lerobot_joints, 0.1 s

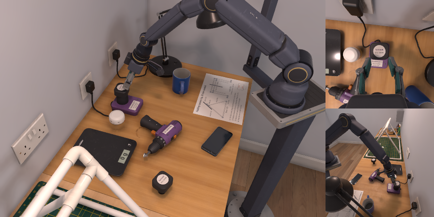R joints 42 53 -9 87 28 21 -34, 497 -420 140, 28 -24 -93, -60 -80 3, 46. Camera 819 481 922, -34 -63 -70, -90 44 4
{"j1.pos": 42.3, "j2.pos": 53.5, "j3.pos": -9.2, "j4.pos": 86.8, "j5.pos": 27.6, "j6.pos": 20.5, "j7.pos": -34.1, "grip.pos": 48}

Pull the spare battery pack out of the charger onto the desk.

{"j1.pos": 42.7, "j2.pos": 54.4, "j3.pos": -9.4, "j4.pos": 85.3, "j5.pos": 31.2, "j6.pos": 21.6, "j7.pos": -36.7, "grip.pos": 85}
